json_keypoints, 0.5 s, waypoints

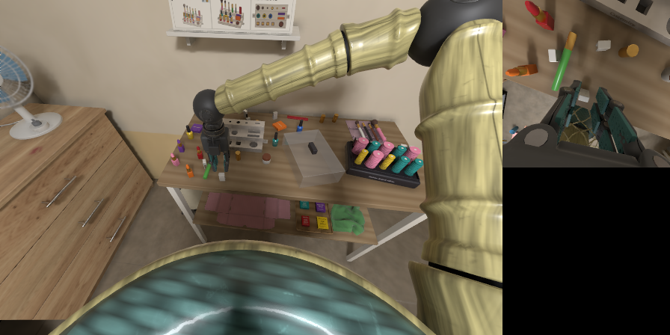R 533 199 81, 0 0 -100, 16 -99 0, 29. Camera 126 13 582, 63 11 -77, 18 -98 0
{"arm": {"points": [533.1, 198.5, 201.5, 529.3, 223.2, 81.6, 537.4, 174.7, 81.4]}}

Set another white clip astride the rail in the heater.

{"arm": {"points": [532.8, 197.1, 182.2, 528.4, 225.8, 62.3, 537.8, 169.4, 62.1]}}
